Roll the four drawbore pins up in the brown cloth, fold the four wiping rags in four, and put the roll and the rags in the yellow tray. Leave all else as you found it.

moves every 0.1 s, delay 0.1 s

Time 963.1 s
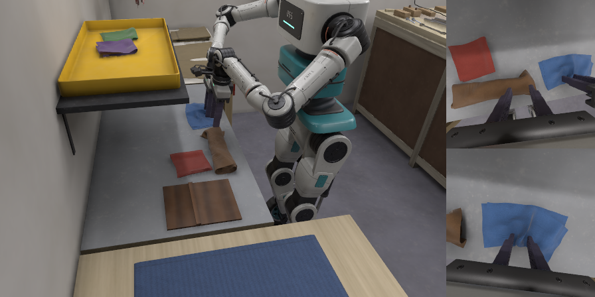C534 R483689595486599497479500598035e504601669 L493669544487598511479486597046e541619474

hold
hold
hold
R500502501500500500492
hold
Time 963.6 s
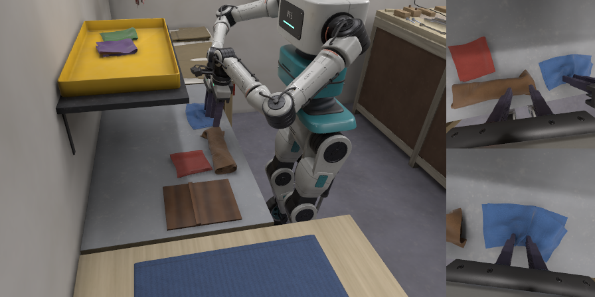C534 R483689595486599497479500598029e504601669 L493669544487598511479486597046e541619474

hold
hold
R501502501500501500494
hold
R500502500500500499500
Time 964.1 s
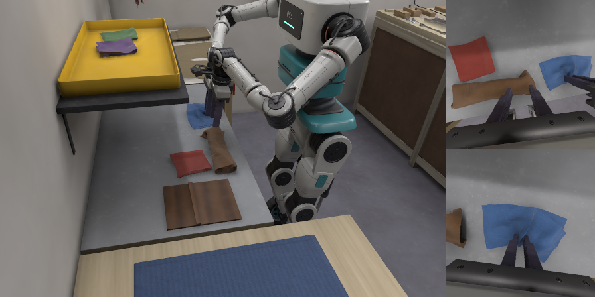C534 R483689595486599497479500598016e504601669 L493669544487598511479486597046e541619474

hold
hold
hold
R501502501500500500508
R502502501500500500515
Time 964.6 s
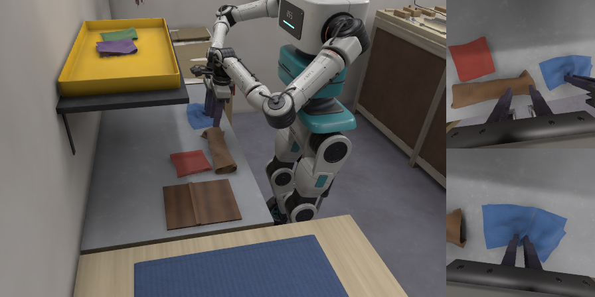C534 R483689595486599497479500598016e504601669 L493669544487598511479486597046e541619474

R503502501
R503502501500500500523
R503502501
R502502501500500500514
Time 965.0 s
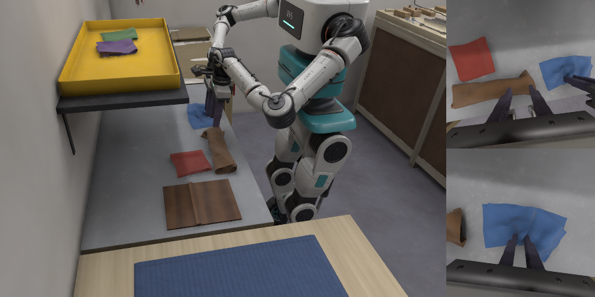C534 R484689596486599497479500598021e504601669 L493669544487598511479486597046e541619474

R502502501
R503502501500500499508
hold
R502502501500500500507
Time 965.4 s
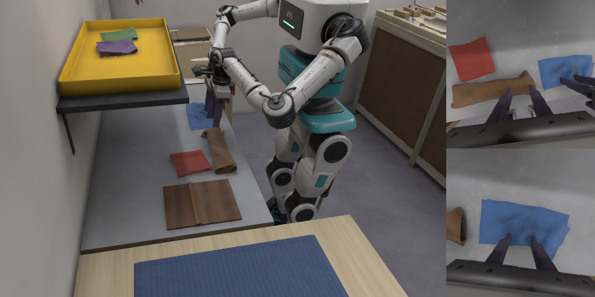C534 R485689596486599497479500598054e505601669 L493669544487598511479486597046e541619474

R503502501
R503502501500500500508
R503502501
R503502502500500499508
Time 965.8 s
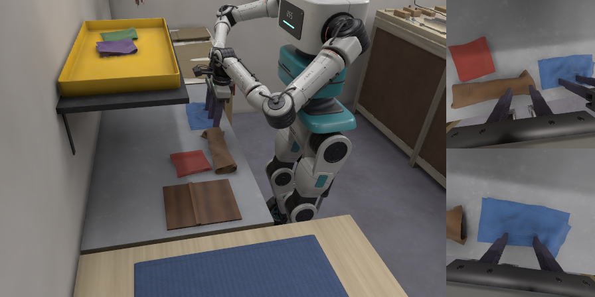C534 R485689596486599497479500598068e505601670 L493669544487598511479486597046e541619474

hold
R502502501
hold
hold
R502498501 L500500500500502500500
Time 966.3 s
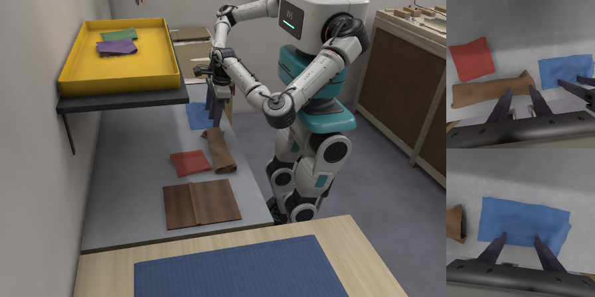C534 R486689596486599497479500598076e505601670 L493669544487598511479486597046e541619474

R501494501500500500497 L499500500499505501500
R498489501 L498501500499508501500
R497487501500501500494 L497501500499510500500
R496490501 L496500499498511500500
